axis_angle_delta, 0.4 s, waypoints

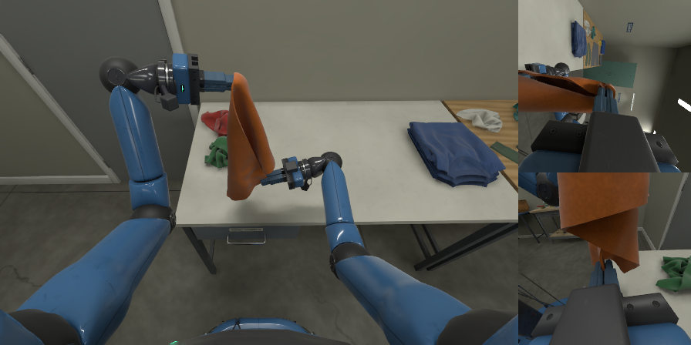R 557 -17 1037, -15 97 -21, 98 17 7, 6. L 587 61 1370, 21 -96 -18, -11 -20 97, 2. Base. Head 0 52. Camera 106 0 1654, 62 0 -79, 0 -100 0

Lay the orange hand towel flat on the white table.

right position: 0.2 -2.5 0.5; rotation: 0.06 -0.73 -0.68 10.3; gripper: 0.3
left position: -0.1 0.3 -0.6; rotation: 0.26 -0.96 0.05 16.6; gripper: 0.0
base: 0.0 0.0 0.0
head: -0.5 0.1
